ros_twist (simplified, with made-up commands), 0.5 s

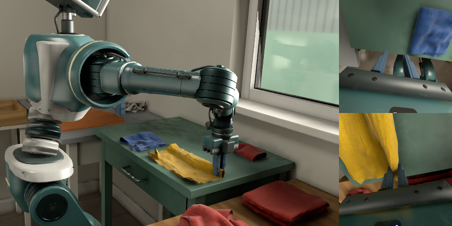R 411 -310 839, 0 0 -100, 100 0 0, 11. L 315 214 932, 0 0 -100, -7 -100 0, 38. Base. Camera -340 -1106 1291, 55 80 -24, 83 -56 4

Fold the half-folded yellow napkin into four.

right_twist: {linear: {x: 0.021, y: -0.059, z: 0.001}, angular: {x: 0.00, y: 0.00, z: 0.00}}
right_gripper: {position: 0.011}
left_twist: {linear: {x: 0.000, y: 0.000, z: 0.000}, angular: {x: 0.00, y: 0.00, z: 0.00}}
left_gripper: {position: 0.038}
cmd_vel: {linear: {x: 0.000, y: 0.000}, angular: {z: 0.000}}
